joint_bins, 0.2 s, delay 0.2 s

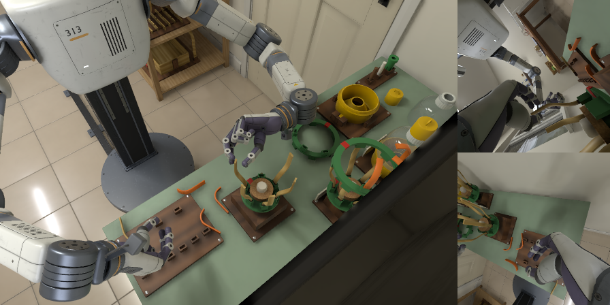R joints 65 34 -50 76 93 -93 57, 573 -118 162, -61 61 -51, 70 11 -71, 17, tips 15 31 124, 24 63 125, 6 63 126, -10 40 66, -22 39 60. L joints 37 43 -34 90 -40 69 13, 551 112 188, 55 -83 -1, 83 55 -2, 17, tips 15 -31 125, 24 -63 125, 6 -63 125, -10 -41 64, -21 -39 59. Torso joints 636. Base. Camera 836 -132 812, -43 32 -85, 60 80 0

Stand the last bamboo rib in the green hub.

123 134 129 142 123 134 107 45 128 128 128 128 128 128 128 128 128 128 128 128 128 128 128 129 130 129 130 129 128 130 45 128 128 128 128 128 128 128 128 128 128 129 128 128 128 128 128 128 128 128
